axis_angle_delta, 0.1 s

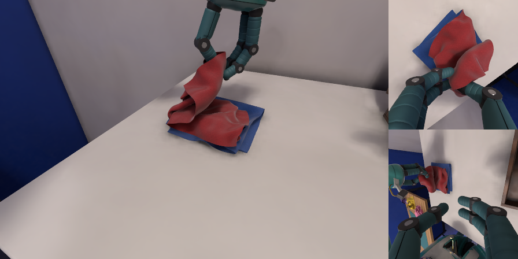R 453 -111 180, 1 66 -75, 0 -75 -66, 15, tips 0 -17 145, 12 16 147, -12 16 146. L 494 136 93, -3 12 -99, -69 72 11, 0, tips 0 5 143, 12 -6 145, -12 -6 145. Base. Head 26 35. Camera 187 38 193, 73 36 -58, 44 -90 0

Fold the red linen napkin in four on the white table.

right position: 0.0 0.0 0.0; thumb: 0.0 0.0 0.0; index: 0.0 -0.1 0.0; middle: 0.0 0.0 0.0
left position: 0.1 -0.1 0.0; rotation: -0.11 -0.03 0.99 2.8; gripper: 0.1; thumb: 0.0 -1.7 -1.0; index: 0.0 1.4 -0.7; middle: 0.0 1.4 -0.7
base: 0.0 0.0 0.0
